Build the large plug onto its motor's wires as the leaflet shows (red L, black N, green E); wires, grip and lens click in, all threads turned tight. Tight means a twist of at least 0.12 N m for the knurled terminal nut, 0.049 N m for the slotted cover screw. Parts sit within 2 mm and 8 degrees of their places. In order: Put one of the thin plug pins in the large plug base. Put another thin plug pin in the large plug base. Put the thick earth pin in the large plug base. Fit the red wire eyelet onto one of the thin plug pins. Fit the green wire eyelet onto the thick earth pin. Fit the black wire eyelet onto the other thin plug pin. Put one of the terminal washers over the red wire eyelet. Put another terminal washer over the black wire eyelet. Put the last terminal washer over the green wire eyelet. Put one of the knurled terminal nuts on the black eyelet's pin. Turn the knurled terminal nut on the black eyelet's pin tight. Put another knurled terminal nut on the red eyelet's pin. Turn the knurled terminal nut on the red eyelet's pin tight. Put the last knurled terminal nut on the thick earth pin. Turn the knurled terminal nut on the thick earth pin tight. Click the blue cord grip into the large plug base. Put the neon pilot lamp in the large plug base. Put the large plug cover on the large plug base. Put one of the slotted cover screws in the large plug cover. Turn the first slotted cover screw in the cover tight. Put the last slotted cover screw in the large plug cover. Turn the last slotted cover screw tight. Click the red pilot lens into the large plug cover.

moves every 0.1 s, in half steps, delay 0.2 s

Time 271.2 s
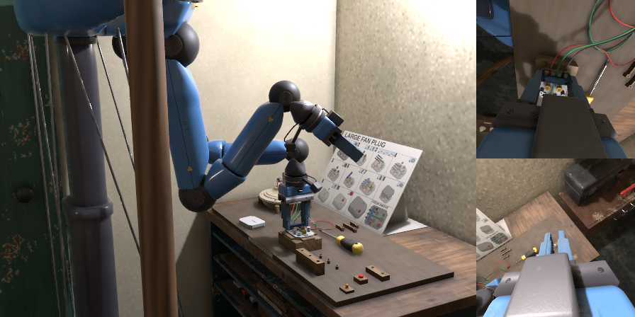C513 R574577567577564499499500400014e475599571 L543646631500600500591500541053e466586655

hold
hold
hold
L500510500
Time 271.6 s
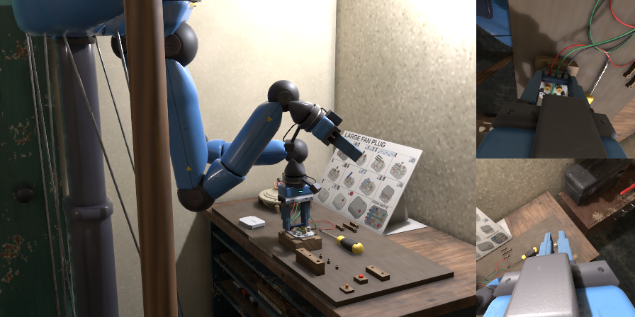C513 R573577567577564499499500400014e475599571 L542646631501600500591500541053e466586655

L500502500500500500510
L500502500500500500509
hold
hold
